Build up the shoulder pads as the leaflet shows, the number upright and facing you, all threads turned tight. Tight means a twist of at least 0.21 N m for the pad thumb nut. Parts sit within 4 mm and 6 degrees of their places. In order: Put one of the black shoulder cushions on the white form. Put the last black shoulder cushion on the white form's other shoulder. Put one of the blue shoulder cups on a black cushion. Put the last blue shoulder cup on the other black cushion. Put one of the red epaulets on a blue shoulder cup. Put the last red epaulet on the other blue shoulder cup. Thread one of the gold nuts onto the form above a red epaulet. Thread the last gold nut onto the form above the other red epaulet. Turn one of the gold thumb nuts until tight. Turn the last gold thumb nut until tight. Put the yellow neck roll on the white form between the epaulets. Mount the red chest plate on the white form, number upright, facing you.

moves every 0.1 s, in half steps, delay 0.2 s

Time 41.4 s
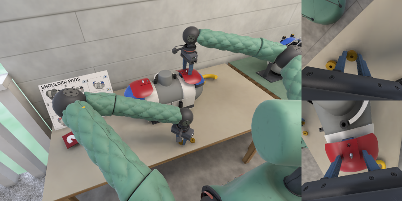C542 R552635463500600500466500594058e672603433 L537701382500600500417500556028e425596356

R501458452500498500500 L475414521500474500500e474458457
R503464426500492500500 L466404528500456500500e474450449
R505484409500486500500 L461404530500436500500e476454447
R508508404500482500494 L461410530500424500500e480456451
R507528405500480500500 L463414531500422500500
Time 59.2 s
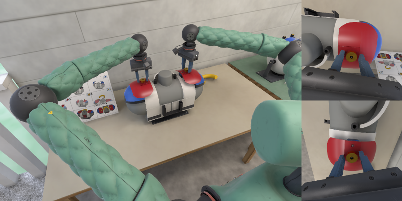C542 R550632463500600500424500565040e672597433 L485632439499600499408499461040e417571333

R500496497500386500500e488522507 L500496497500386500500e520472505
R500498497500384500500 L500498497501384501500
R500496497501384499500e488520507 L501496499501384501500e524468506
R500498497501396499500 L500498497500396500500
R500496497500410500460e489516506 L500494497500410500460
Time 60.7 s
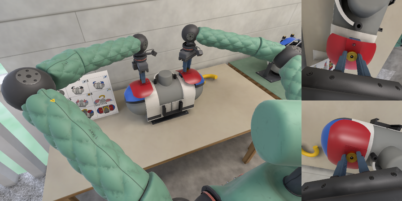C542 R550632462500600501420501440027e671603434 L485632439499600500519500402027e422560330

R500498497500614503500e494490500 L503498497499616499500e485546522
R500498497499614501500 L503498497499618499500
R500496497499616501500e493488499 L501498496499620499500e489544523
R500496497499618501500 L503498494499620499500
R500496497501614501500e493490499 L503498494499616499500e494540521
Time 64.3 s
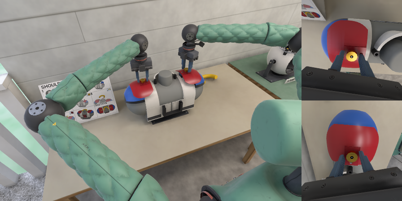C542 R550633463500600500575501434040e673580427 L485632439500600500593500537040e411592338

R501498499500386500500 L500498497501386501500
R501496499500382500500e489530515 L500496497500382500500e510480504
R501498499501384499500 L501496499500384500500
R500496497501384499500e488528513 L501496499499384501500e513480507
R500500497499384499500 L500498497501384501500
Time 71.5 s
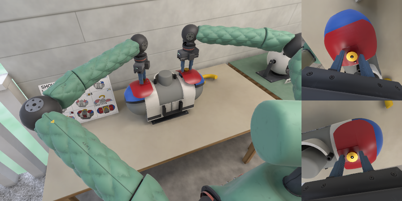C542 R550632462499600501585500552040e673588430 L485632439500600500504500600040e412586336

R501498496499386499500 L500498497501392501500e510482504
R501496499500382500500 L500496497500390500500
R501498499500384500500e488528510 L501496499500392500500e511482505
R501500499501386499500 L501496499500392500500
R500496497501384499500e488522510 L500496497501390501500e513478504
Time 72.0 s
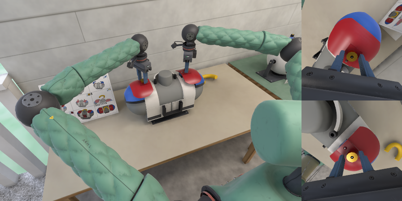C542 R550632462499600500508500600040e672593431 L485632439500600500425500566040e414581335

R500496497500384500500 L500498497501396501500
R500496497500384500500e489524509 L500496497500406500500e513482507
R501498499501386499500 L501498499500424500500
R501498499501384499500e490522507 L501496499500456500500
R500498497500382500500
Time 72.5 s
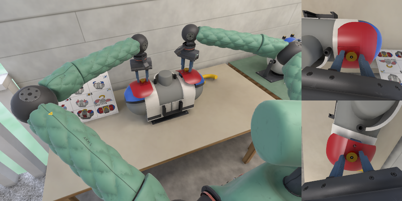C542 R550632462500600500412500548040e671599433 L485632439500600499404500471040e416573333

R500496497500386500500e490522507 L500496497500498500500
R500496497500386500500
R501498499500396500500e492518506
R501498499500410500460 L501498499500500500460
R501496499500442500500
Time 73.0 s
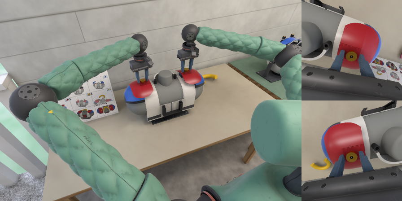C542 R550632462500600500410500456040e671602434 L485632439500600499409500459040e416573333

R500498497
R500498497500496500500
hold
hold
R500498497500536500500 L500498497500532500500
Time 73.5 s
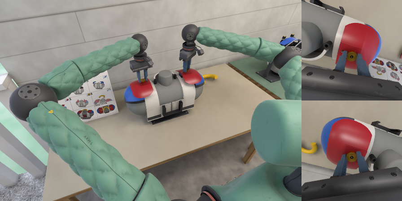C542 R550632463500600500437500422027e671604434 L485632439500600499409500459027e416573333

R500498497500574500500e493494502 L500498497500566500500e499524516
R500498497500600500500 L500498497500588500500
R500498497500610500500e494490500 L500498497500596500500e498530517
R500498497500612500500 L501498499500600500500
R500498497500616500500e494488500 L501498499499604499500e498532517
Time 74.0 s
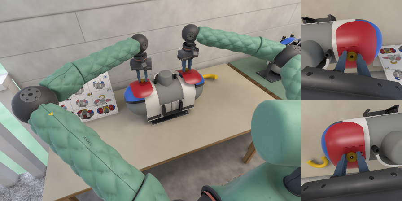C542 R550632463500600500406500465027e671602434 L485632439500600499400500505027e415576334

R500498497500616500500 L501498499500604497500
R500498497501618501500e493488499 L503498497500604497500e498530517
R500498497501614501500 L503498497499600499500
R500498497500614500500e493488499 L503498497499600499500e501528517
R500498497501614501500 L503498497499600499500
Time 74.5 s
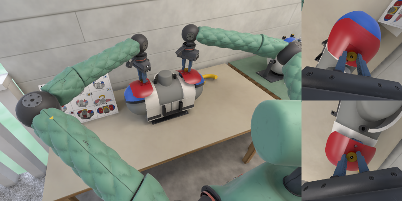C542 R550632463500600500431500572027e672597432 L485632439499600500453500588027e413583336

R500498497501618501500e493486499 L501496496499604499500e501530517
R500496497500618503500 L503496497499604499500
R500496497500618503500e493486499 L503496497499604499500e502526518
R500496497500614500500 L503496497499602499500
R500496497500616500500e490484499 L501496496499602499500e503524517
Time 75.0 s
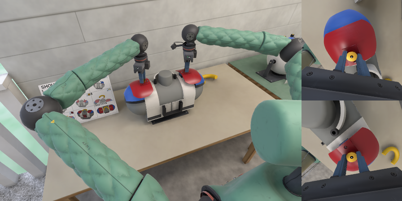C542 R550632462500600501518499598027e672593431 L485632439499600500533500594027e412588337

R500496497499614501500 L501496496499596499500
R500496497500618503500e490482496 L501496496499590499500e505522518
R500496497501618501500 L501496496499578499500
R500496497501616501500e489482498 L501496496499564499500
R500496497499616501500 L500496497500554500500
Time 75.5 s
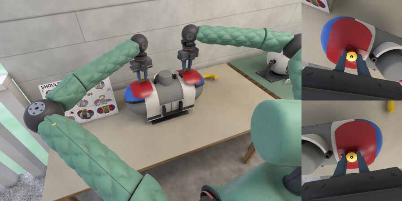C542 R550633462500600501594500534027e672587429 L485632439500600500592500538027e411593338

R500496497500616503500e489482498 L501498499500544500500
R500496497500616503500 L501498499500536500500
R500496497501616501500e487480496 L501498499500522500500
R500496497501614501500
R500496497501604501500e487480496
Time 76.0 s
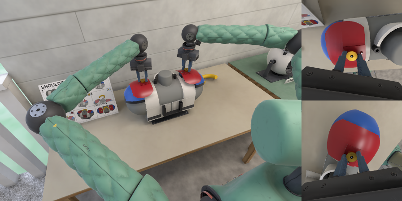C542 R550633462500600500568500427027e672579427 L485632439500600500600500498029e411596339

R500496497501592501513
R500496497501558501500
R500496497501524501500
hold
hold
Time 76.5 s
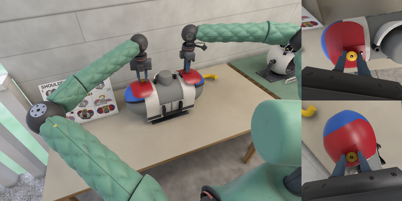C542 R550633462500600500511500401040e672575425 L485632439500600500600500498029e411596339

R501496499500498500500
hold
R501498499
hold
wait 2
L503498497500500500513
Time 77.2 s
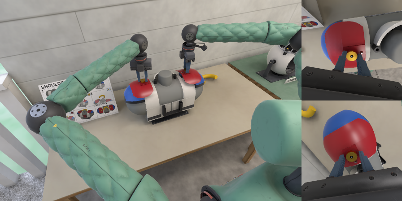C542 R550633462500600501511501401040e672575425 L485632439500600500600500498029e411596339

hold
hold
hold
R501496499500486500500 L498486496
R501496499500454500500e489514509 L494468495e506490503
R500498497500422500500 L473460485501496499500e494490486
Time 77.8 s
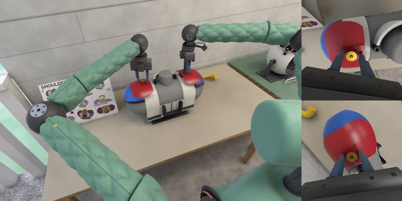C542 R550633462500600501512501401040e672575425 L485632439500600499600500498042e411596339

R501496496500400500500 L437470465503486497500e469502452
R500496497500392500500 L404490451504470496540e451518427
R499498499501386499500 L389510446505454491540e443532411
R499498499501384499500 L389528449505444489540e445540407
R500498497500384500500 L392538451505438486540e450544407
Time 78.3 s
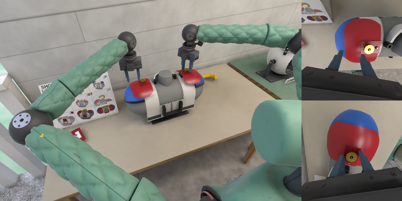C542 R550632462500600501585501447040e672581427 L468627430503600503598496518069e402596323

R501496499500388500500 L399542455504438484522e457544411
R504500498500386500500 L398546454501436484500e462546409
R504498498500386500500 L398548454501438484500e469544413
R504500498501384499500 L398550454499438483500e473544415
R503496500501384499500 L402550455498438482500e479542420
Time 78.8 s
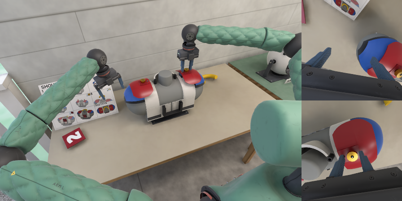C542 R550632462499600500593500537040e673586429 L442638419513599510576484563110e391605300

R501496499500386500500 L402552455498438482500e483538421
R503500500500388500500 L402554455497440480500e488538425
R503498500500386500500 L402554455495440479500e492532430
R504498498501384499500e485526510 L402556455494440478500e492530435
R504496498501386499500 L405554455492440476500e497528442
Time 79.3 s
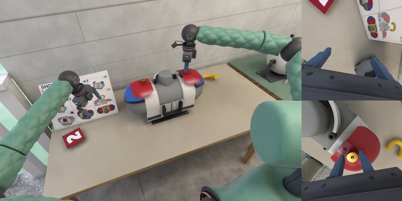C542 R550632462499600501515500599040e672592431 L415653407523596518526476594110e386615275

R503496500500390500500 L402556452491440475500
R501500499500404500500e486522509 L404558454491442475500
R503498500500426500500 L404558454489442473500
R504496498500464500500 L408556455489444473500
R504498498500490500500 L408558455489450476500
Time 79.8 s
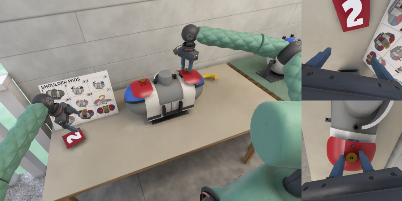C542 R550632462500600500425500566040e672598432 L387670394534590527464486592110e386623254

L409562454491462480500
R501498499 L424556462493476488500
L448546473497488494500e497506509
R503498500500500500460 L474528487e496502513
R504498498 L491510495e498500514
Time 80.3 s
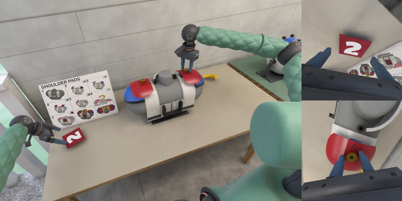C542 R550632462500600500422500563040e672598433 L367685384539587531437500578110e386627247

hold
hold
L501496499
hold
hold
hold
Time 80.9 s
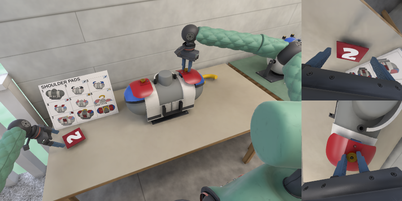C542 R550632462500600500422500563027e672598433 L364688383539587532437500577110e386627247

hold
hold
L503494500
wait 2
L503496500
hold
R501496499501504501500 L503498500
R501496499501528501500 L512506508494498497500
R501496499501558501500 L520514519490498493500
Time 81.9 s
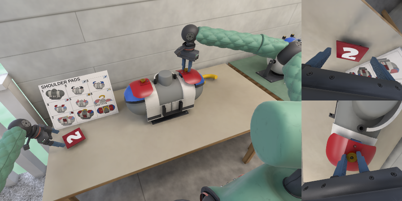C542 R550632462500600500422500563027e672598433 L364688383539587532437500577110e386627247

R503496500501584501500e489488500 L526518527490498490500
R503496500501598501500 L525520526491498492500
R501496499501602501500e490484499 L517522514493498496500
R501496499501606501500 L509522505494500497500
R503496497501608501500e491482497 L503516497499500499500
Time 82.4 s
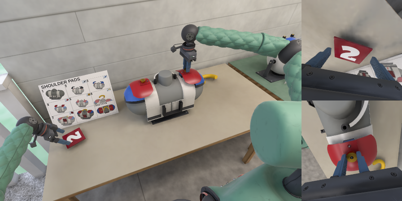C542 R550633462500600500476500597027e672596432 L369693389544586526436510576110e385627255

R503496497501606501500 L504508496
R503496497500608500500e491482497 L505502494
R501496496499608501500 L505498494501500501500
R501496496499606501500e487482499 L505498494503500503500
R501496496499608501500 L505500494504500504500
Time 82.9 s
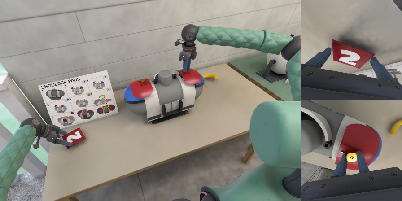C542 R550633463500600501567499575027e673590430 L370697389544586525436511576110e385629256

R501496496500608503500 L505500494506500505500
R501496496500606503500e489482498 L504502496507500507500
R501496496499608501500 L504504496507500507500
R501496496499604501500e486480498 L504508496507500504500
R500496494499592501500 L504510498506500503500
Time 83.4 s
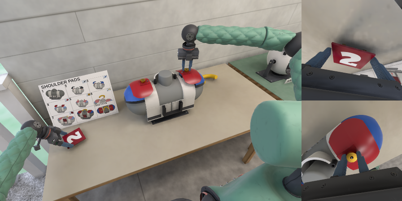C542 R550633463500600501597500476027e673583428 L371698388540587529435504576110e386628252

R500496494500582503500 L501508499504500504500
R498496496500568503500e487488499 L501504499
R498496496500556503500
R498496496500546500500
R500496497500538500500
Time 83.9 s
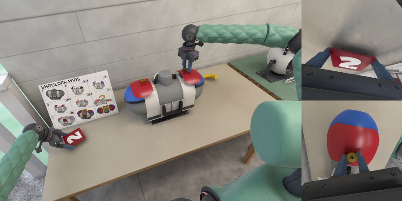C542 R551633463500600501561501421027e673579427 L371701387538587532435500576110e386629250

R501496499499524501500
hold
hold
hold
hold
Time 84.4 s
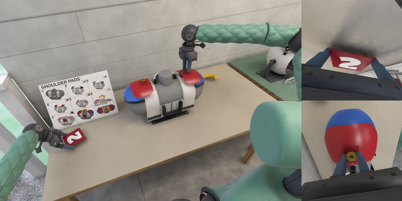C542 R550633462500600500547500411028e672578426 L371701387538587532435500576110e386629250

R501496499501502501514 L503496500500500500489
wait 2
R504496498501502499500
R504492498 L503486497500500500490
R501482499 L507466498500500500490
R509472505 L527444498501502501500
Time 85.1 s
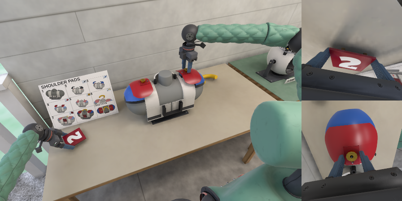C542 R550632462500600501546500411042e672578426 L371701387538587532435500576108e386629250

R526466519499498501500 L558424497504506504500
R545474537499492504500e516508498 L583412499510510510500
R557494550497484509500e525520499 L595410504516518518500
R560516556495478511500 L598412509522526523500
R557530556493472513500 L597416514525530529500
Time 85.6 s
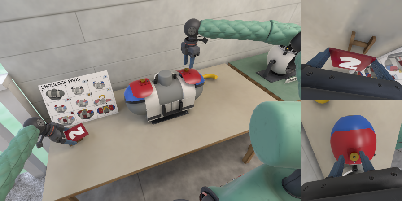C542 R554627466499600500548501412042e675577425 L381687387536587534438495579108e387627245

R556536552495468514513 L594420517526530530500
R557538550496468516500 L597416519525532532500e500486511
R557538548498468517500 L596414521524532533500e498484520
R558540549498466517500 L600414522522532535500e495482534
R560542550498466517500 L600418525521532536500
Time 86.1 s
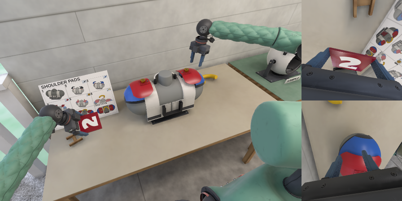C542 R570635482487599493570504429055e690592424 L408663392522586546469462587108e387624241

R555538549499468518500e521546501 L599422526521530536500
R557540548499470518500 L600424528520530538500
R558540546501470520500 L601426526517530538500
R560540548501468520500 L606428530517530540500
R558540546503468520500 L607434532517528540500e500462593
